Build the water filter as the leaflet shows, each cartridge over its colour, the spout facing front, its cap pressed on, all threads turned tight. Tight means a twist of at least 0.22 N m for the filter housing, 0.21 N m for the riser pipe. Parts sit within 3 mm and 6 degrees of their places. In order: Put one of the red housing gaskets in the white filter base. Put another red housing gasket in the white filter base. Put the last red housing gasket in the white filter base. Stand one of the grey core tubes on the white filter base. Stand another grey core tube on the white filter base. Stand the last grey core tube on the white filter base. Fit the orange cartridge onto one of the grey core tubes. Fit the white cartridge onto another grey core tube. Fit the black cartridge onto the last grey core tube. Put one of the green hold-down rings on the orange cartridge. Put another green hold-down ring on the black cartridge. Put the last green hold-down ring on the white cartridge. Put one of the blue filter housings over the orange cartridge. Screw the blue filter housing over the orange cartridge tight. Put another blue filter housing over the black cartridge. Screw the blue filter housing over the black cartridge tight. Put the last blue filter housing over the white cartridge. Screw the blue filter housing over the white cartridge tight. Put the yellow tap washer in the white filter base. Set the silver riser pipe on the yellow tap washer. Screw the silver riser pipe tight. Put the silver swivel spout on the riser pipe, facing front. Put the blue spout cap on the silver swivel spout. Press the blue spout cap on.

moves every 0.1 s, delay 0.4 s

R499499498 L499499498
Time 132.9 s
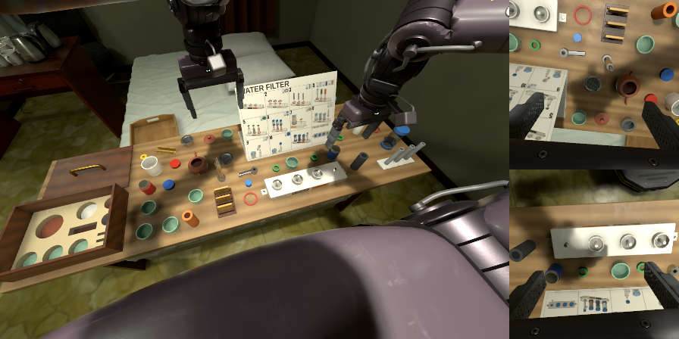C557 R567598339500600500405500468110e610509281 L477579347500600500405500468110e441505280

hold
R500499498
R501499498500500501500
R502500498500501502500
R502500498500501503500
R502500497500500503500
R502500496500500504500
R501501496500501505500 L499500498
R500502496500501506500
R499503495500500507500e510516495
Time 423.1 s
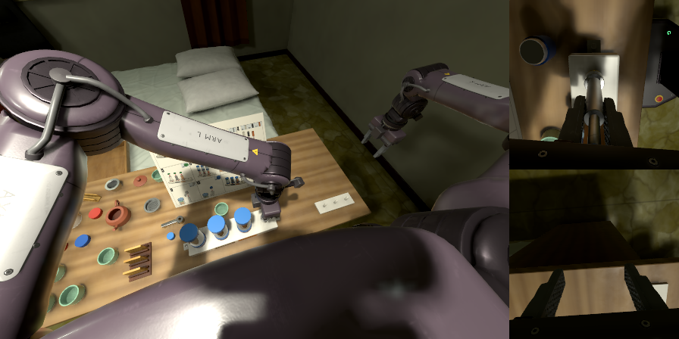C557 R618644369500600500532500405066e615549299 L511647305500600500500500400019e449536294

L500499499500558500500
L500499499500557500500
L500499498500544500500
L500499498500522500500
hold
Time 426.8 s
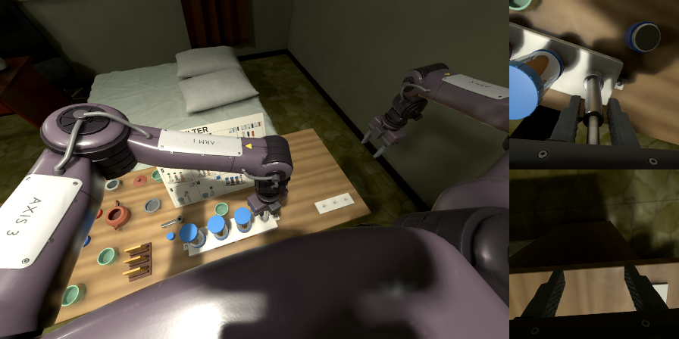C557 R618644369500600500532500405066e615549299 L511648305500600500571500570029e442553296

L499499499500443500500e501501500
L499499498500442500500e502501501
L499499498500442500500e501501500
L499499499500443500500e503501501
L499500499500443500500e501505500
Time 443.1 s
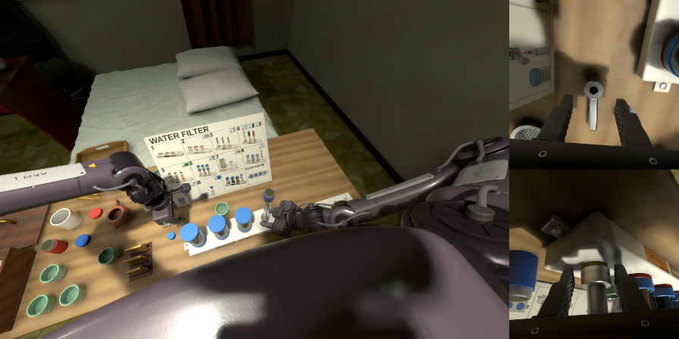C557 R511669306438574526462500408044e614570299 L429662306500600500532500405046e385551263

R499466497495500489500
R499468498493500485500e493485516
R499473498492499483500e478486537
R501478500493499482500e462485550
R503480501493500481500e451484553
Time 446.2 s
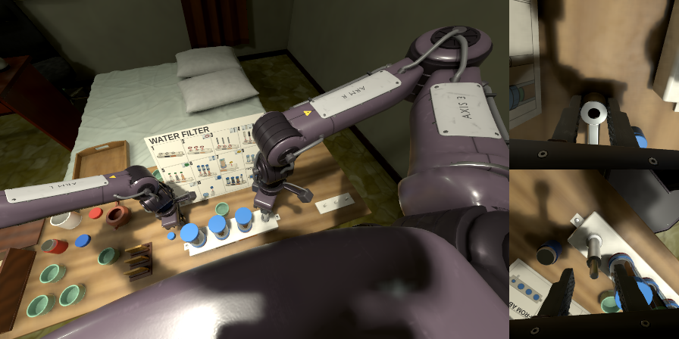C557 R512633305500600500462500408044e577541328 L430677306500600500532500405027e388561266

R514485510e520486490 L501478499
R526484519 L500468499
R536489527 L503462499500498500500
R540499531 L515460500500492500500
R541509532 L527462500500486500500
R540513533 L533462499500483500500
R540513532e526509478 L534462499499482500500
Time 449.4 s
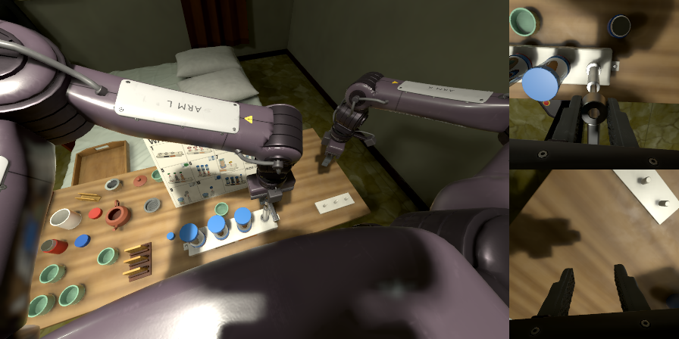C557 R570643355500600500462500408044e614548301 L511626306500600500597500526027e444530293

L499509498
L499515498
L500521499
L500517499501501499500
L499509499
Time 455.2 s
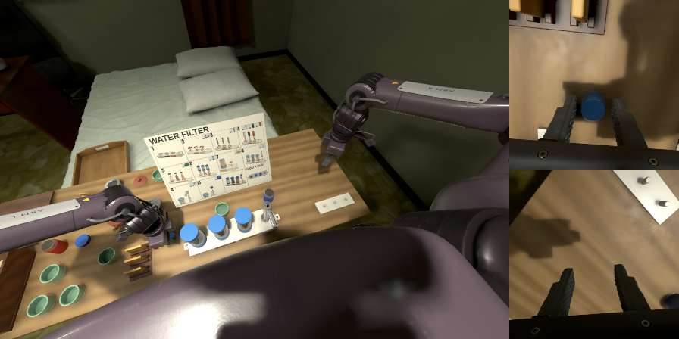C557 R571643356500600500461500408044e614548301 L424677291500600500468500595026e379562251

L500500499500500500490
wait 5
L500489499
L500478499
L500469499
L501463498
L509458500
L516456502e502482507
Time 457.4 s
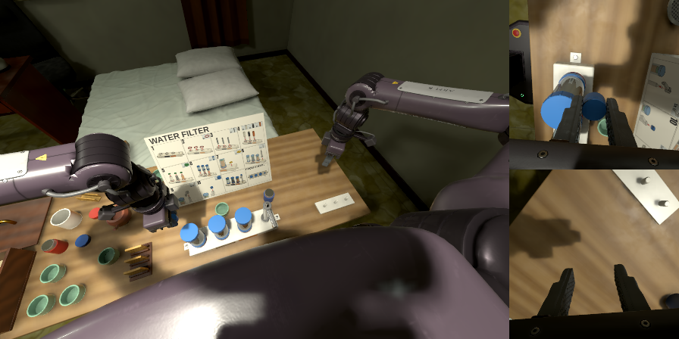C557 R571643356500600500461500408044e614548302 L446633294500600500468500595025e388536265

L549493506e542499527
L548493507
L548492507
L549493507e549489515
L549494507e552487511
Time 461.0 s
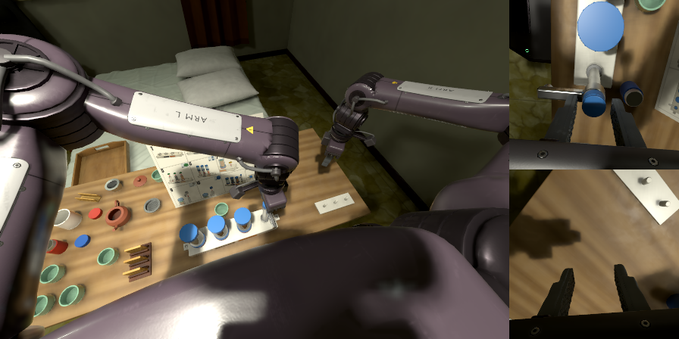C557 R570643355500600500462500408044e614548301 L511630305500600500468500595037e443531293

hold
hold
hold
hold
hold
L500500499
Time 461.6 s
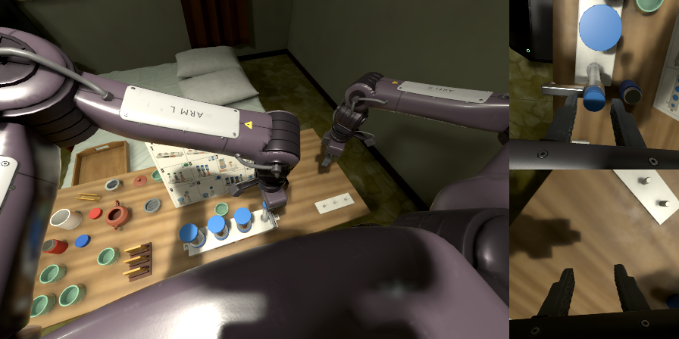C557 R570643355500600500462500408044e614548301 L511629305500600500468500595030e443531293

L500505499
L499510499
L499512499
L499516499
L499516499
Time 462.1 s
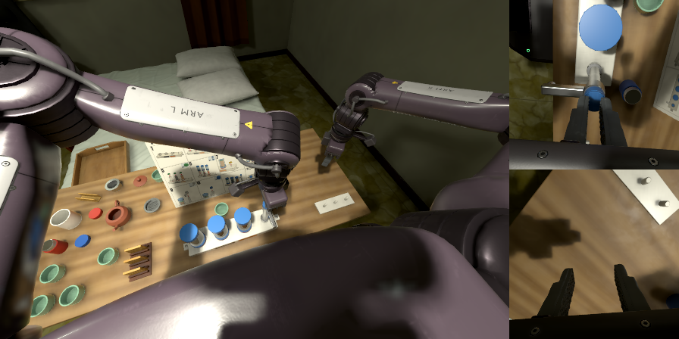C557 R570643355500600500461500408044e614548301 L511630305500600500468500595012e444531293

L499514499
L499505499e503498499
L499496499500500500525e501494498
L499494499
hold
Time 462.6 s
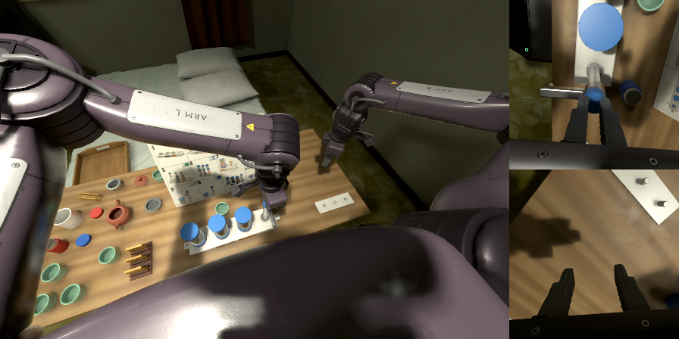C557 R571643356500600500461500408044e614548303 L512631306500600500468500595012e444532295

hold
hold
hold
L499501499
L499509499
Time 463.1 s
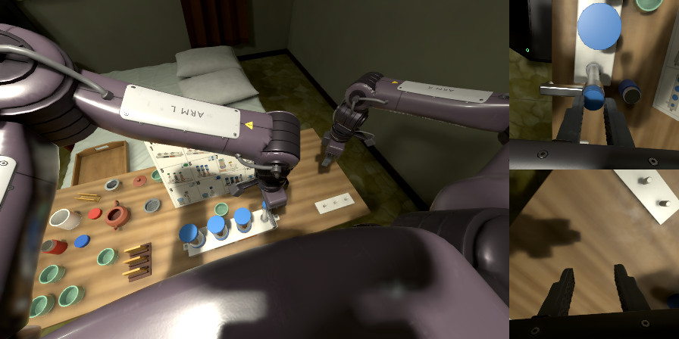C557 R570643355500600500461500408044e614548301 L511629305500600500468500595036e444530293

L499516498
L500511498
L500503499
hold
L499500498500500500481
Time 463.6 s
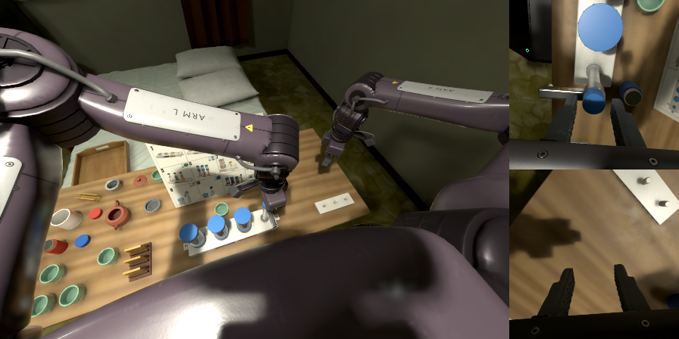C557 R570643355500600500461500408044e614548301 L511633305500600500468500595037e444532294

hold
hold
L499499499
hold
hold
hold
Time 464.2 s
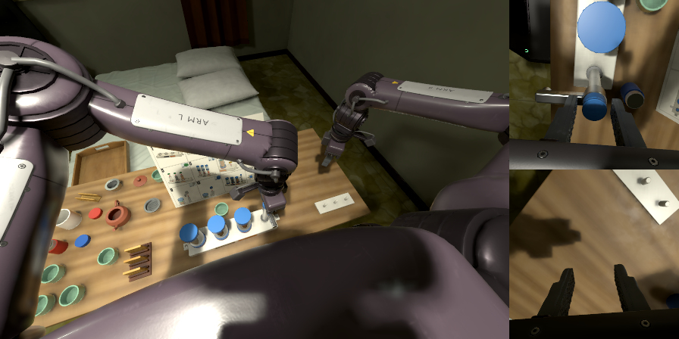C557 R570643355500600500461500408044e614548301 L511634305500600500468500595026e444533294

L500498499500500500490
L500497499
L500496499
hold
hold
L500496499501500500513
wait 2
L500496499500500500500
hold
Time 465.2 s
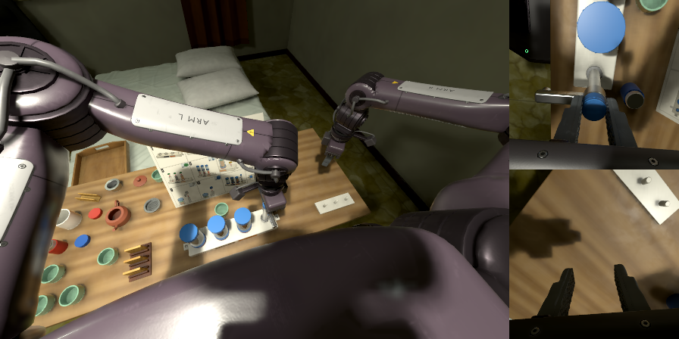C557 R571643355500600500461500408044e614548301 L511634305500600500468500595025e445533294

hold
L498497498
L498489498
L499479498
L499472498
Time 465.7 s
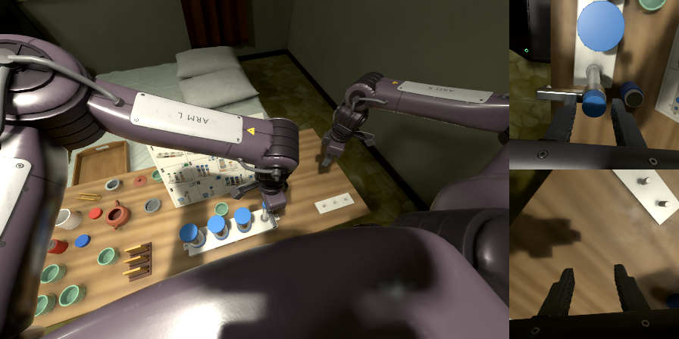C557 R570643355500600500461500408044e614548301 L511633305500600500468500595038e444532294

L491471496
L475476493
L464481491e468479487
L460482490e467473482
L460481489e466479481
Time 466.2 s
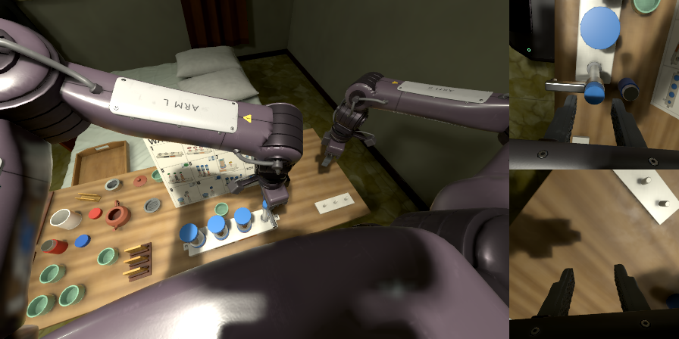C557 R570643355500600500462500408044e613548301 L509622305500600500468500595038e441527292

L462482489
L467485491
L475488493
L484492495
L493496498
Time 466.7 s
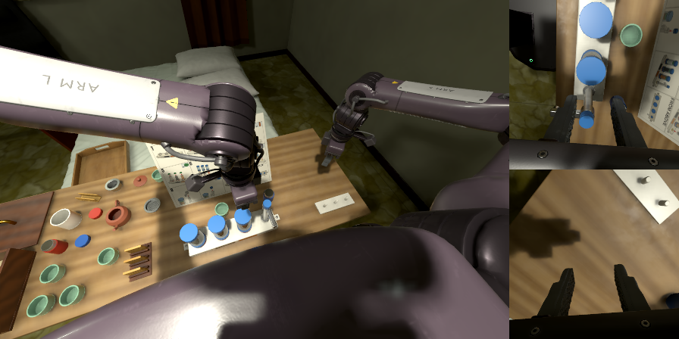C557 R571643355500600500462500408044e614548301 L489611300500600500468500595038e421516282

hold
hold
hold
L499500498
hold
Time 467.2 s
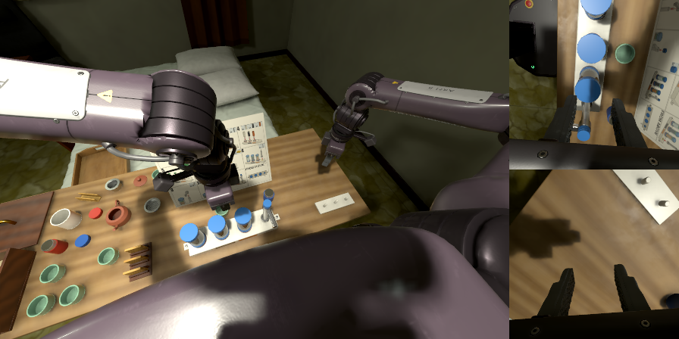C557 R571643356500600500462500408044e614548301 L482608298500600500468500595038e414515278

hold
hold
hold
hold
hold
hold
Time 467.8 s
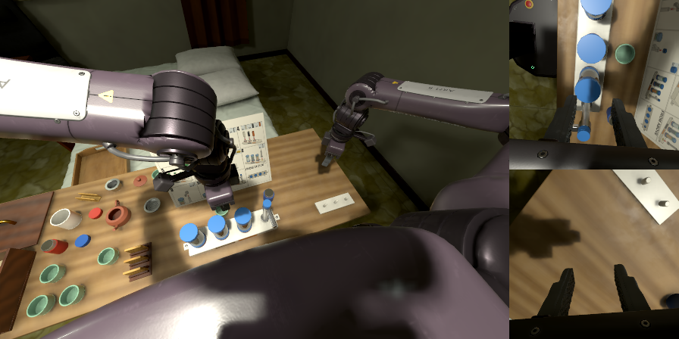C557 R571643355500600500461500408044e614548301 L482608298500600500468500595038e414515278

hold
hold
hold
hold
hold
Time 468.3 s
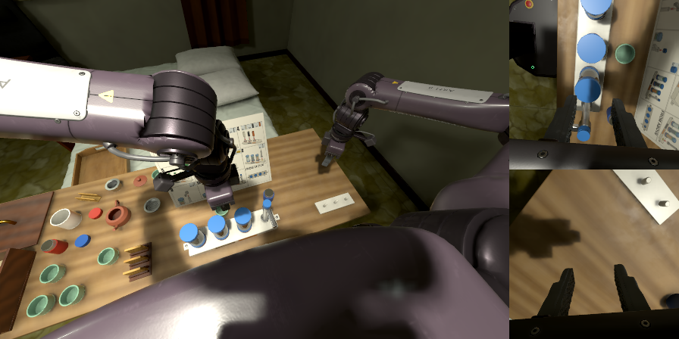C557 R571643355500600500461500408044e614548301 L482608298500600500468500595038e414515278

done
